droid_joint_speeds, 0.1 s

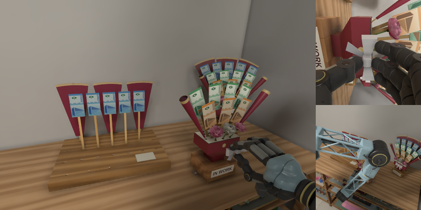R joints 67 99 5 116 -62 -100 -31, 470 -250 163, 99 -11 -7, 6 -4 100, 12, tips 0 -21 175, 30 18 178, 0 15 178, -30 23 177. Torso joints 822. Base. Camera 188 232 490, 82 -47 -33, -49 -87 3

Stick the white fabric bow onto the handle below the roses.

[0.03, 0.03, 0.01, -0.04, -0.04, -0.02, -0.02, 1.00, 0.000, 0.000, 0.000, 0.000, 0.000, 0.000, 0.000, 0.000, 0.000, 0.000, 0.000, 0.000, 0.004, 0.000, 0.000, 0.00]
